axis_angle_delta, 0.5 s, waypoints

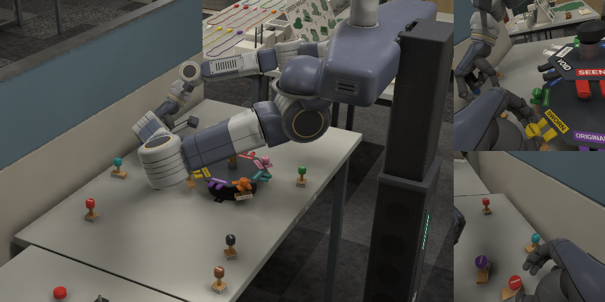R 616 -56 79, -26 32 -91, 77 64 0, 33, tips 15 23 124, 23 71 125, 7 71 125, -10 40 66, -22 39 60. L 475 20 89, -30 -24 -92, -50 87 -6, 17, tips 16 -30 125, 23 -61 126, 7 -62 125, -10 -43 56, -22 -42 51. Base. Camera -366 1414 1005, 41 -78 -47, -89 -46 1

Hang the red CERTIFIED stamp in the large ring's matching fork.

right position: -1.1 1.3 -2.1; rotation: -0.26 -0.37 -0.89 0.2; gripper: 1.6; thumb: 0.0 0.9 0.0; index: 0.0 -0.9 0.0; middle: 0.0 -1.0 0.0; ring: 0.0 -0.1 -0.1; little: 0.0 0.0 -0.1
left position: -1.9 -1.7 -0.4; rotation: 0.16 -0.20 0.97 0.3; gripper: 0.2; thumb: 0.1 -1.4 -0.4; index: -0.1 0.5 -0.1; middle: -0.1 1.0 -0.4; ring: 0.0 0.0 0.0; little: 0.1 0.1 0.1
base: 0.0 0.0 0.0
